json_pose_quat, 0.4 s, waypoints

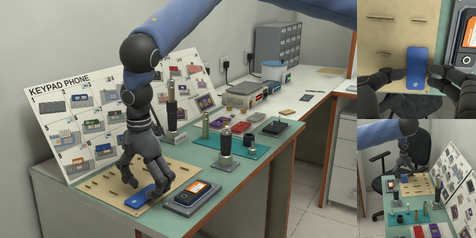R 698 -5 22, 0 -1 -100, -98 19 0, 47, tips 0 -35 159, 15 34 160, -15 34 160. Camera 268 653 508, 41 -84 -35, -90 -43 -3
{"arm": {"position": [0.698, -0.005, 0.022], "rotation": [0.005, 0.635, -0.773, 0.003], "gripper": 0.047, "thumb": [0.000, -0.035, 0.159], "index": [0.015, 0.034, 0.160], "middle": [-0.015, 0.034, 0.160]}}

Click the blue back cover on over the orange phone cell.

{"arm": {"position": [0.698, -0.005, 0.009], "rotation": [0.006, 0.629, -0.777, 0.000], "gripper": 0.046}}
